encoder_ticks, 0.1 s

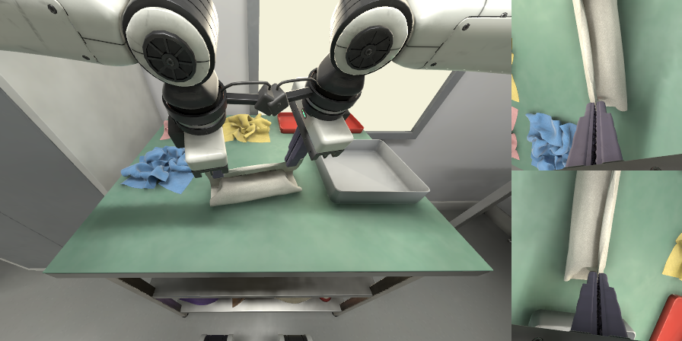R joints 118 34 -95 113 95 -82 -23, 460 -83 105, 37 9 -93, 90 21 38, 2. L joints 127 26 -102 116 101 -84 10, 423 83 104, 36 8 -93, -90 -21 -37, 2. Torso joints 202. Base. Head 0 43. Camera 153 0 357, 73 0 -68, 0 -100 0
3389,2430,967,3333,3132,1118,1785,2,3497,2340,892,3364,3196,1088,2158,2,202,0,0,2048,2048,2536

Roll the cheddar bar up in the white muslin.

3386,2463,952,3445,3060,1144,1871,3,3504,2316,880,3448,3144,1105,2267,3,202,0,0,2048,2048,2536
